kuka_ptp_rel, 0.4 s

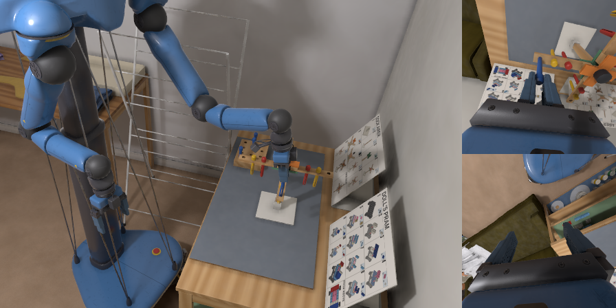R joints 8 -40 136 0 -88 0, 224 -236 973, 14 -2 -99, 14 99 0, 94. L joints -11 41 73 -6 -103 24, 684 116 1123, 20 6 -98, -26 97 0, 18. Torso joints 835. Base. Camera 927 -877 2004, -32 71 -63, 88 46 7

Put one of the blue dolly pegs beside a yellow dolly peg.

R: PTP_REL {A1 -0.11, A2 0.23, A3 -0.09, A4 -0.03, A5 -0.21, A6 0.10}
L: PTP_REL {A1 -0.31, A2 -1.56, A3 -7.10, A4 -0.28, A5 8.33, A6 1.03}
L: GRIP(0.0)
